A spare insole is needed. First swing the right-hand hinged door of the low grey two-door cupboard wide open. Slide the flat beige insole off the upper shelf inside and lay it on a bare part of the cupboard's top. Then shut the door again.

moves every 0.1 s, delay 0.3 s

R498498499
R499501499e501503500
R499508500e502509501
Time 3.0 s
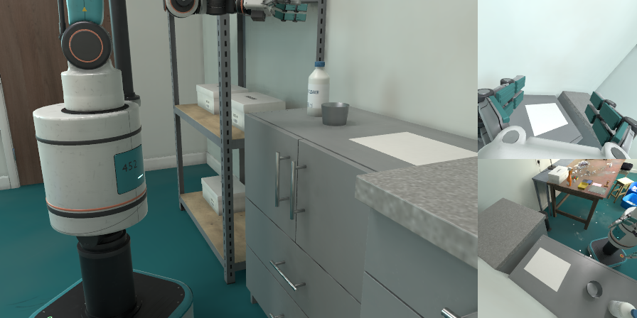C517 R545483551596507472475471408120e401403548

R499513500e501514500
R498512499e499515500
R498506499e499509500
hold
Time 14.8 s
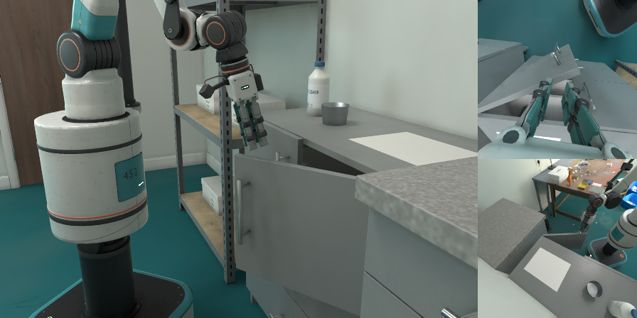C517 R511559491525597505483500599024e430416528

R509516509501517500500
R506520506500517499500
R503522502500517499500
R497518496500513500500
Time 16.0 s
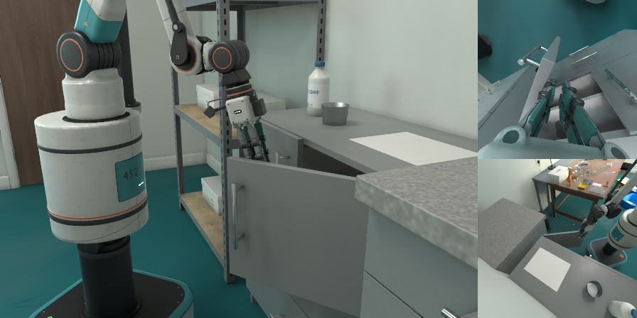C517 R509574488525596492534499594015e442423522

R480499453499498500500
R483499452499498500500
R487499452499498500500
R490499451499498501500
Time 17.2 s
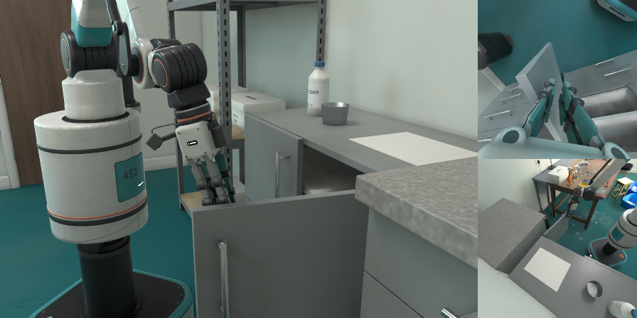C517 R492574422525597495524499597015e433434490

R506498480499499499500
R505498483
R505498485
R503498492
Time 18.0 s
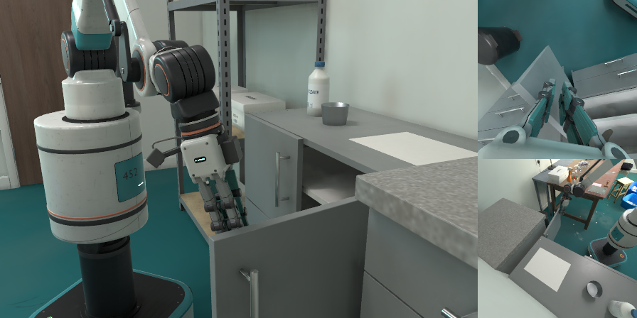C517 R496574403526597495521499598015e434440483

R506499509503501498500
R514500519506503496500
R522501526509504493500
R528502530512505491500
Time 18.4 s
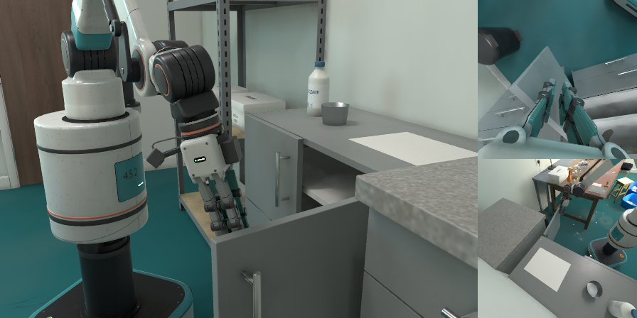C517 R496574404526596495521499598015e434440483

R531504531514506491500
R533506530514506491500
R534507529514506490500
R535507528515506490500
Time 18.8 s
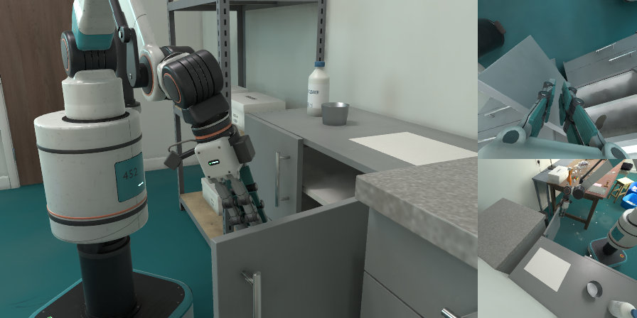C517 R508576415537593508527481594015e438443483

R535507527515506490500
R534507527514506490503
R534506527514506490500
R535506526515506490500
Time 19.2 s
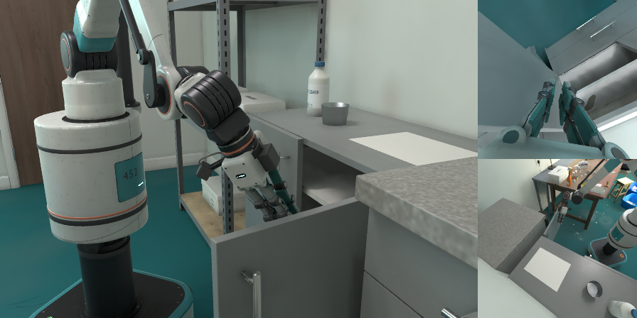C517 R521579426549585521531460586015e443448481

R535507526515506490500
R535508527514506490500
R534507526514506491500
R534507526514506491500
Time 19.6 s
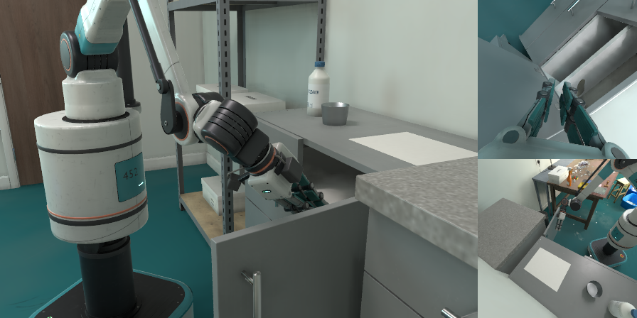C517 R539583439565568534531436570018e452459477

R533507525514506490500
R532506524514505491500
R525504519511504493500
R517503514507503495500
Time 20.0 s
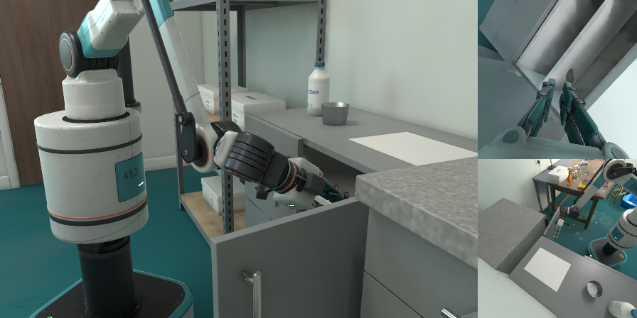C517 R552587449575553540528421554018e458468477

R508501507504502497500
R502499503
hold
hold
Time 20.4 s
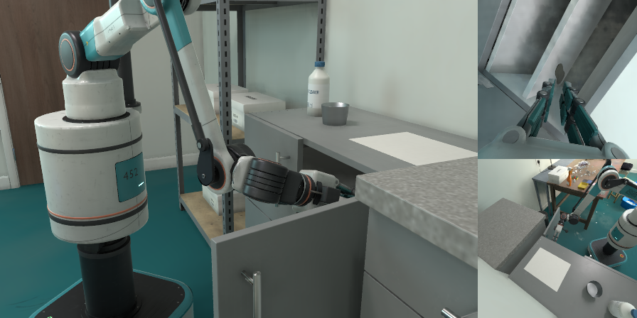C517 R564590458583537542521410538018e466478478

R507501505503501498500
R516503511506503496500
R522504515508504495500
R523504518509504495503
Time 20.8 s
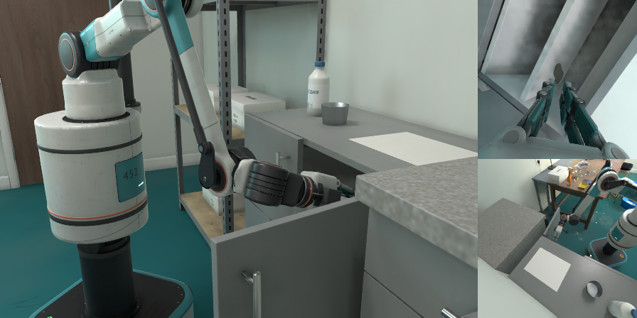C517 R565590458583536542521409536018e466478478

R525504519510504495503
R526504519510504494503
R527505518508504495500
R528505518507504497500
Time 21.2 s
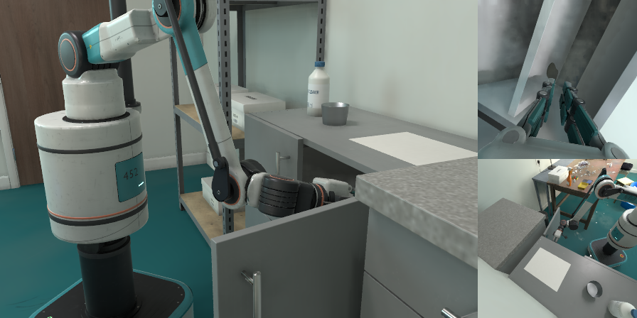C517 R575592465588524541516404523019e471486480

R529504517506504500500
R530504515504503503500
R530504514501502506500
R529505512498502508500
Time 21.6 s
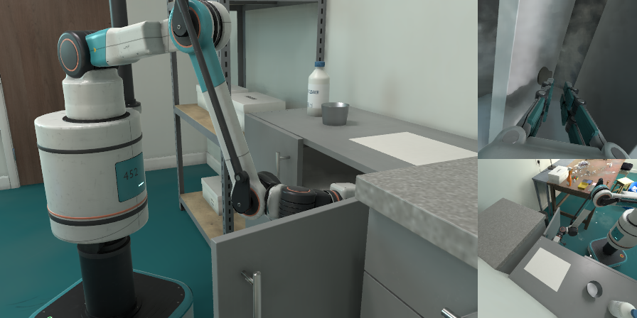C517 R590595474592514537512401509021e480497487

R523506509497502508500
R516508506497501507500
R509508503498500505500
R504507502498500504500
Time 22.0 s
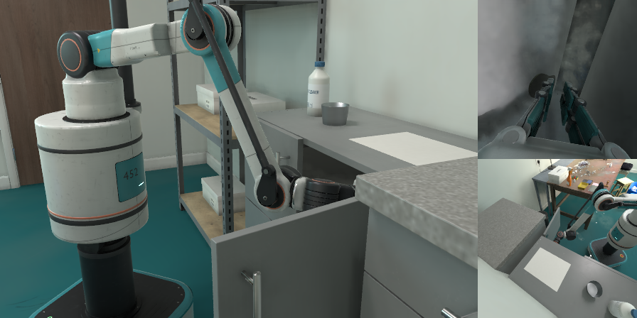C517 R602599479591524535522403509021e484498494

hold
R499501500
R499500500
hold
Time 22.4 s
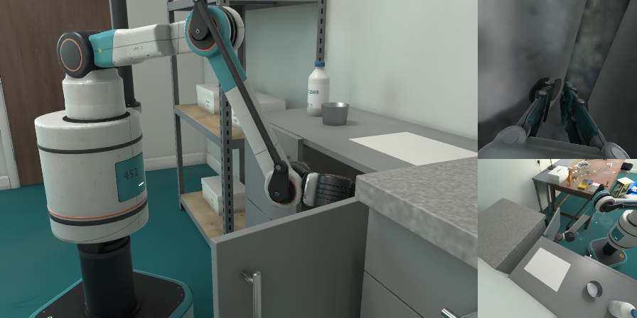C517 R605602480589530534528405511020e486498495

R498499500
R492499498
R484499497501500499500
R479498496
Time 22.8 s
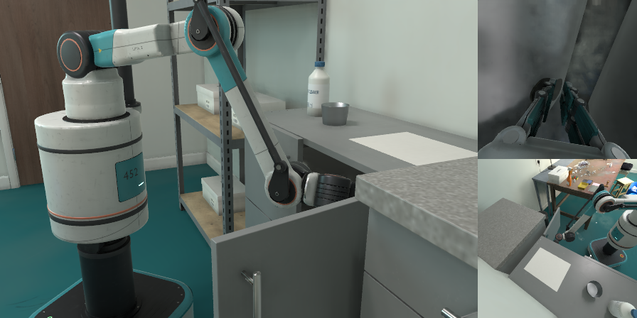C517 R605602480589530534528405511020e486498495

R478498497500500501500
R478499497499500502500
R479499497498499503500
R479499497498499503500
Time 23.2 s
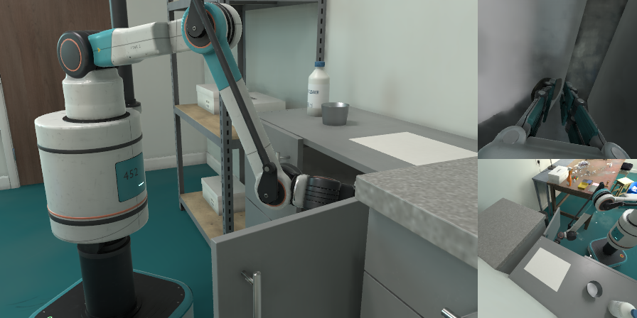C517 R597602479589530534528405510020e484496493

R478499497499500503500
R478499497
R479499497499500502500
R481499497
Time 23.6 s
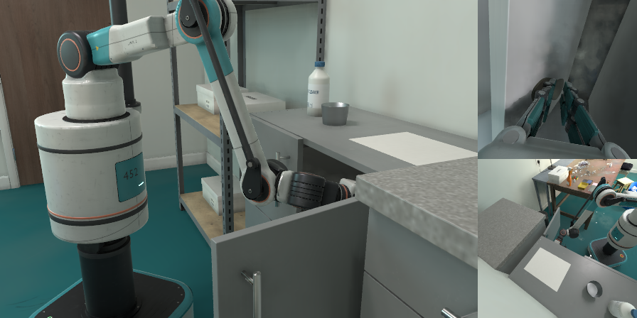C517 R588602478588534533532406513020e481490491

R484499498499499502500
R490499499
hold
hold
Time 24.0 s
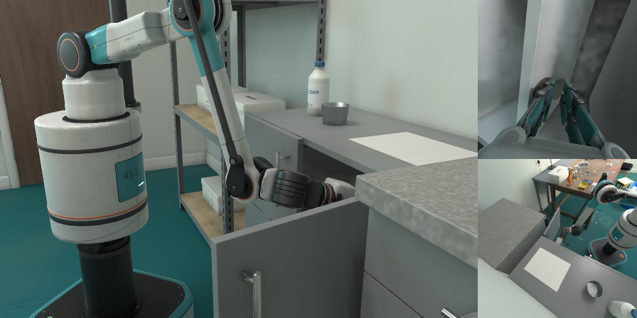C517 R580602476587537533534407514020e478487488

R500499500
R500498500
R500494500
R501490500500500501500
R503488500500500500500
R506489499501498497500
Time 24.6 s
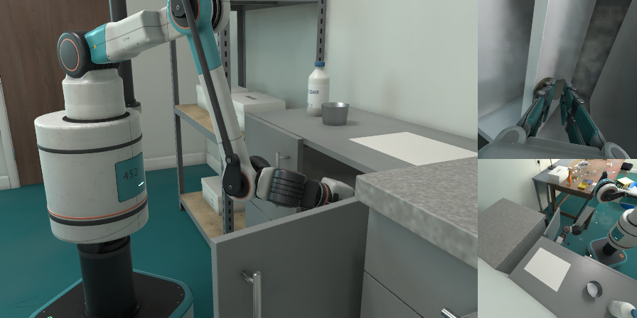C517 R579602476586537534535407514020e478486488

R515494498503496494500
R524499498503495493500
R525504501502495495500
R520507503500497499500
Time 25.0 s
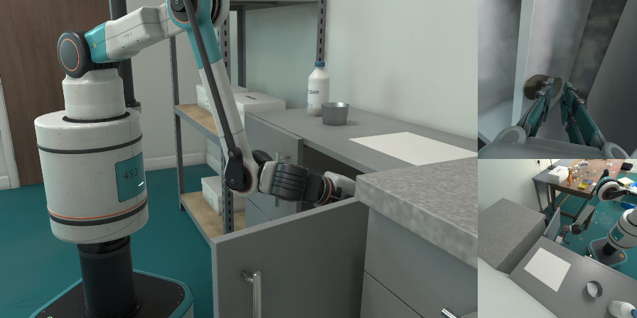C517 R580598476586536535533407514021e478484489

R512507503499499502500
R505506503499500502500
R501504502499500501500
hold
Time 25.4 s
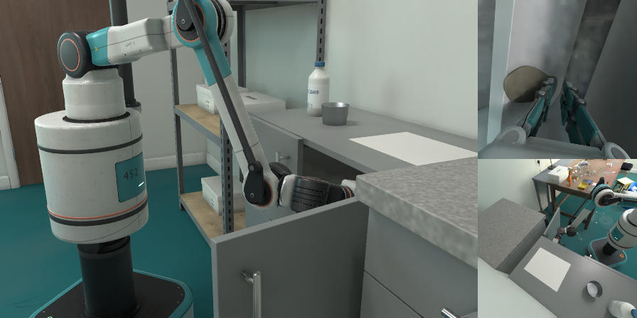C517 R592600476586531542527405513021e481495489

hold
hold
R492500498499499502500
R485499495499498503500
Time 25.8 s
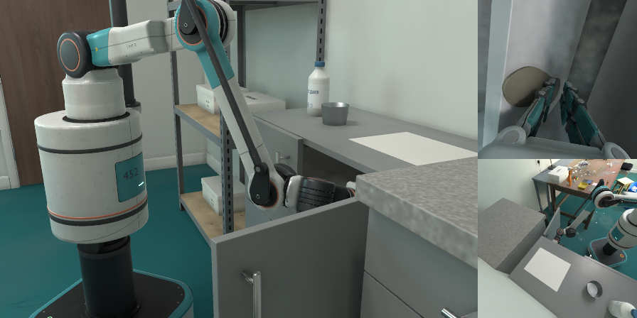C517 R592602477585532542529405514020e481495489

R481499494499498503500
R480499494498498502500
R480499493498497502500
R481499493499497502500
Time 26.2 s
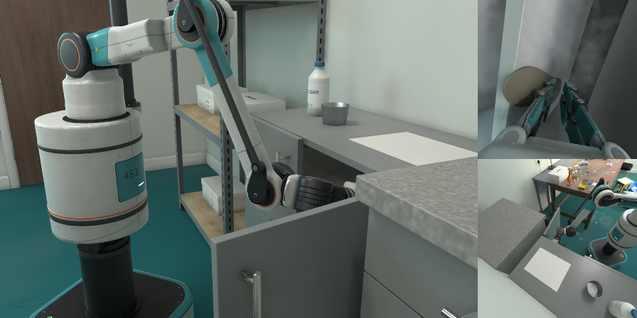C517 R588602475583535543531406516020e479493487

R483499495500498502500
R485499496499498501500
R491499497
hold
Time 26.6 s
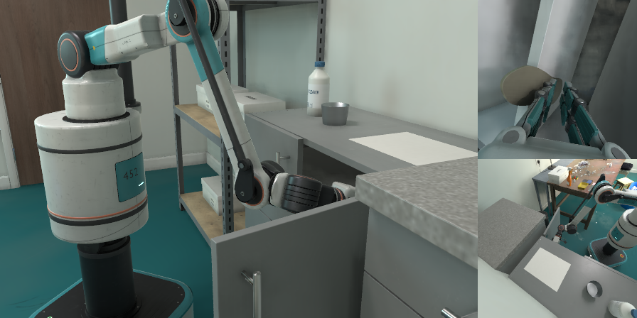C517 R581602473581538545533407519020e477490485

hold
hold
R500494501500500501500
R499490501
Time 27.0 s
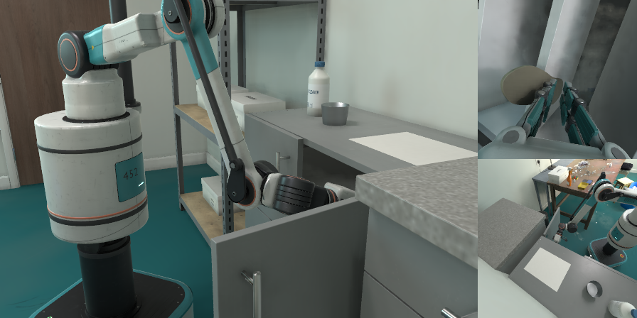C517 R577602471580539546533408520020e475489483

R495488499
R489489497
R479492494
R470494491500499499500
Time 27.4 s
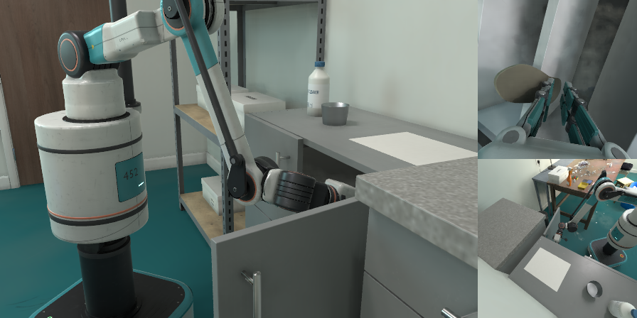C517 R576599471579540546534408520021e474486484

R467495490
R467496490501499499500
R468498491501499498500
R468502491501499498506
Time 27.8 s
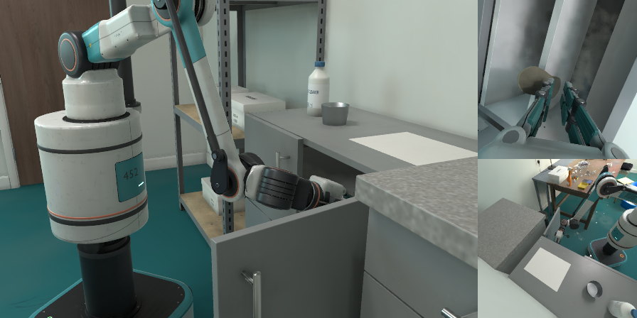C517 R564597467579539546533408520021e469482479

R470509490
R475516491501500499519
R482521494502499498500
R489521497501499498500
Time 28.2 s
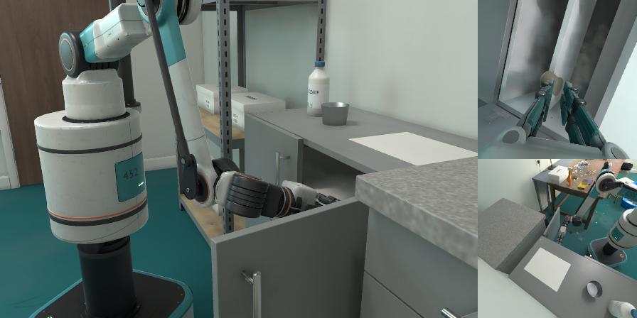C517 R550598463580537547531407519023e463483473

R502514504501500498500
R513504509501500498500
R518501512501500498500
R518500512501500498500
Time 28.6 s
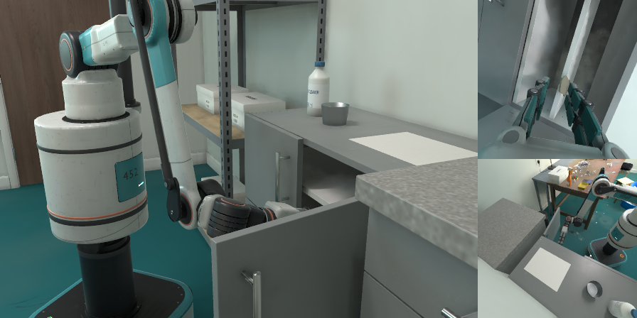C517 R546607462581532548528405517040e462493469

R517500511501500498500
R514499510501500498500
R508499506501500498500
hold
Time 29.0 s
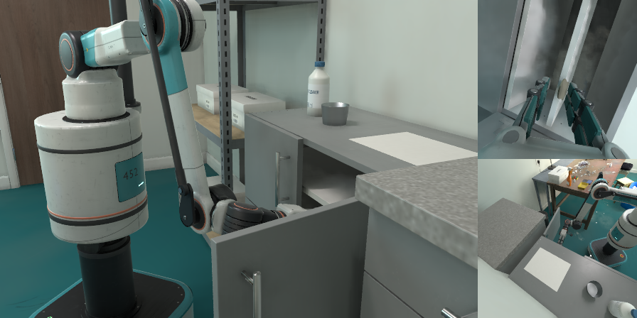C517 R554608466582529549525404515040e467496473

R500498500500500500500
hold
R499499501500500500460
hold
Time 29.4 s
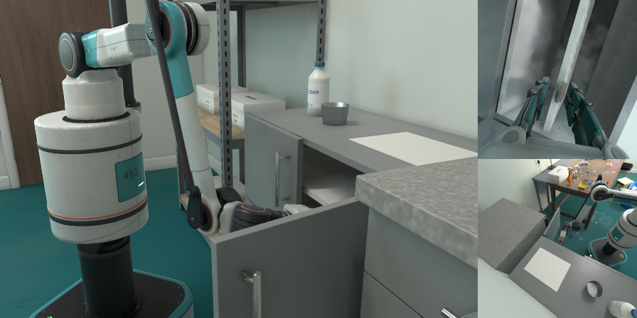C517 R556608468582528550524404514040e468497473

hold
hold
hold
hold
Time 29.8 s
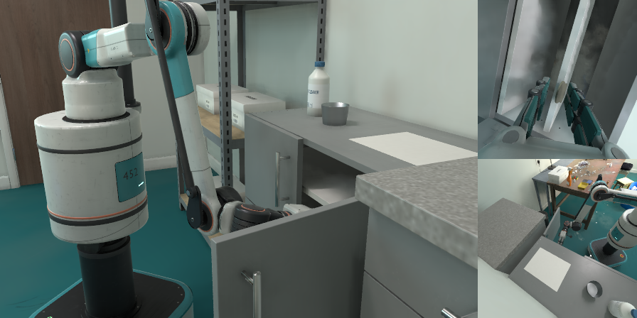C517 R556608468582528550524404514031e468497473

R499498500
R497489499
R494480498
R492474498
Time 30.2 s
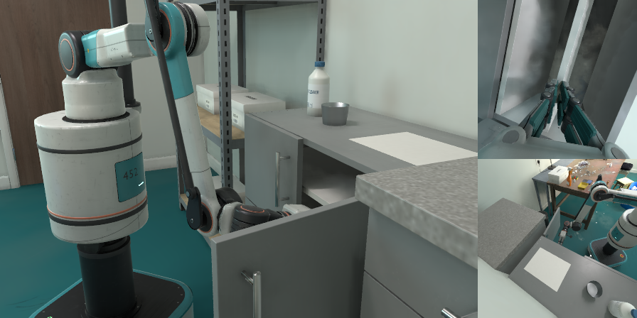C517 R556607468583526550522403514008e468498473

R491472497
R492473497
R493478498
R496486500
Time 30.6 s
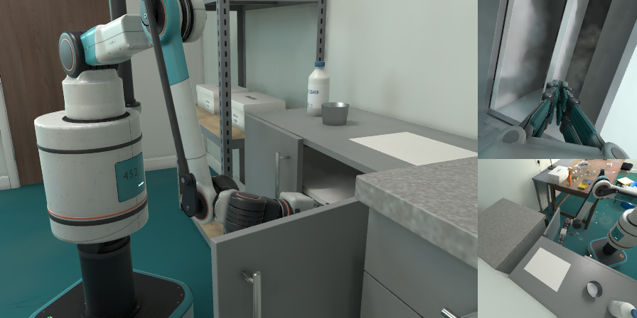C517 R553597467583526550522404514003e465487473

hold
hold
hold
R489492500500499500500
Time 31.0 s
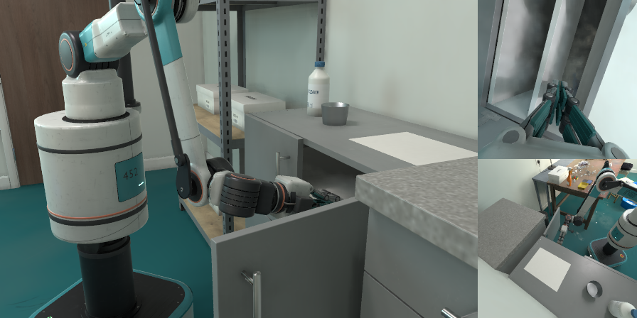C517 R552591466582528550524404514002e463481474

R478485500500498501500
R467479500499498502500
R460475501499497502500
R457472501499497502500
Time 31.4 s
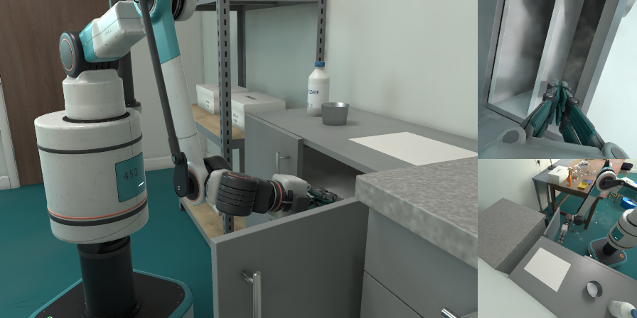C517 R547588466581528551524404515002e461477473

R457472501499497502500
R456472502500497502500
R456472502500497502500
R457471504499496501500
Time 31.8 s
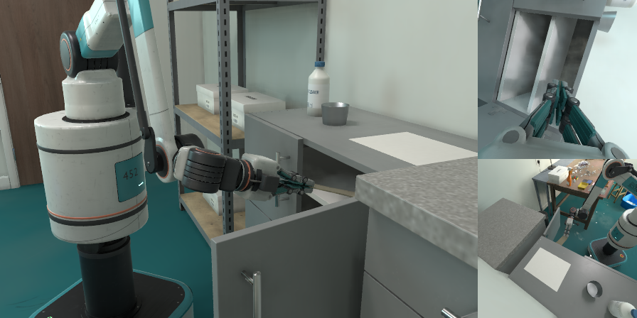C517 R528577466579532553527405517002e450463473

R459469506500496500500
R465465511501497498500
R475462518501496496500
R495466527502495495500
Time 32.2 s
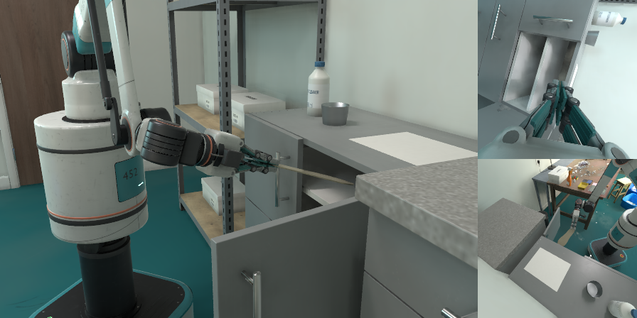C517 R512566467576534556528406519002e440453474

R514473535503495495500
R527484538502495496500
R533493538501495497500
R535498538502496498500
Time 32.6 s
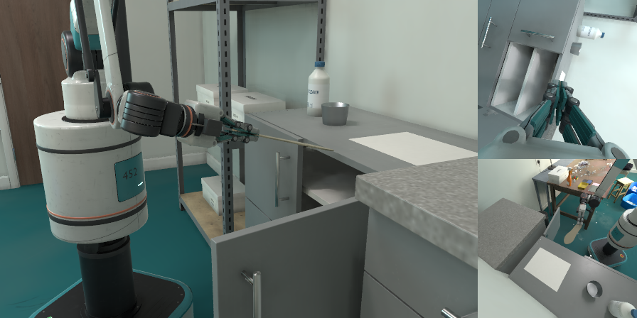C517 R506550479573528562521404518002e434440483

R535501537502496499500
R535502537501496498500
R536503537501496498500
R536503537502497498500
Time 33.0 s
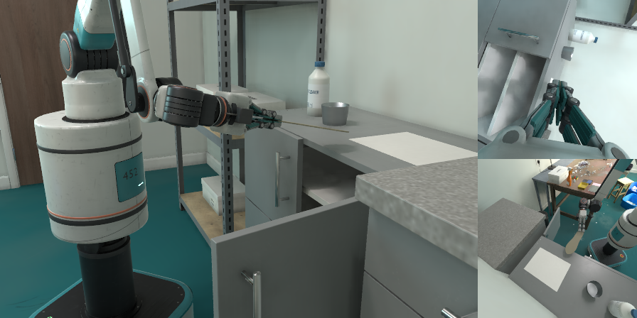C517 R521549495570525568518403517002e445440490

R535504537502497498500
R534505537502497498500
R535505537502497498500
R535507537501497499500
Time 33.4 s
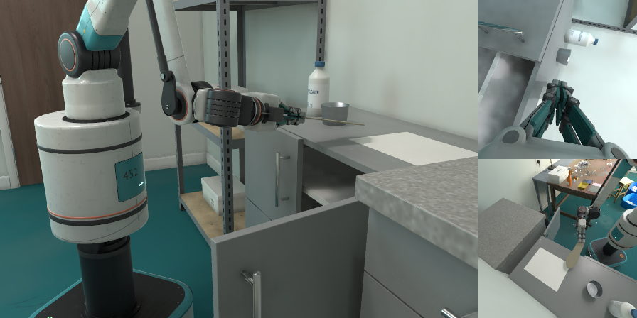C517 R538551512566521572514402516002e457444497

R533508535501497499500
R527510529501498499500
R519512521501499499500
R509512510
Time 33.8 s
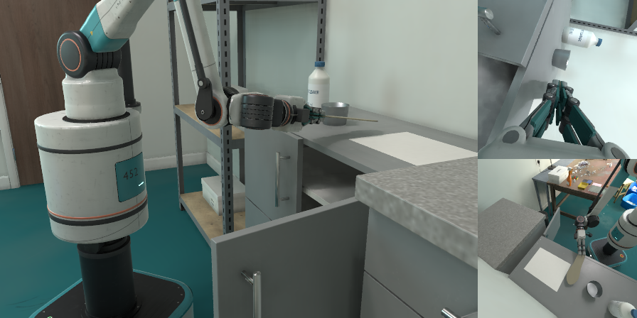C517 R553555528562518576512402514002e468450506

R502511503
hold
R500501499
hold
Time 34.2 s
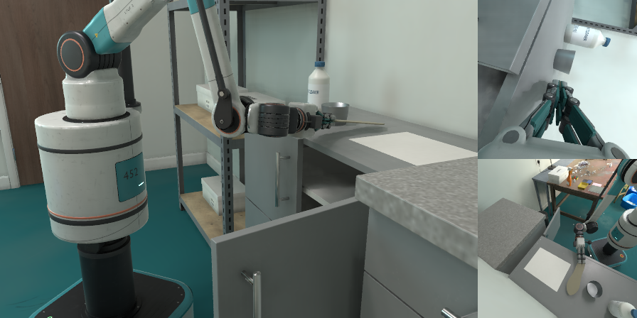C517 R558560534562517577511401513002e474456508

R499499500500499500500
hold
R499498500500500500500
R499498500500500500514
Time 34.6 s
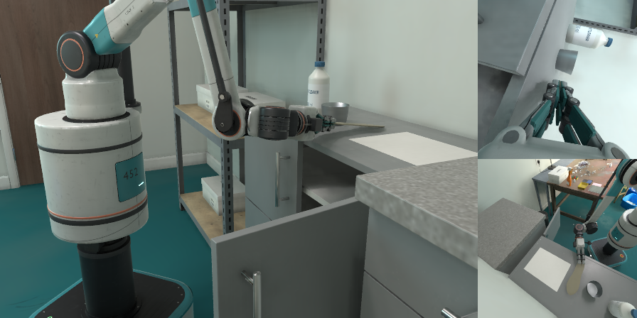C517 R559561534562517577511402514002e475457508

R499498500500500500508
hold
hold
hold
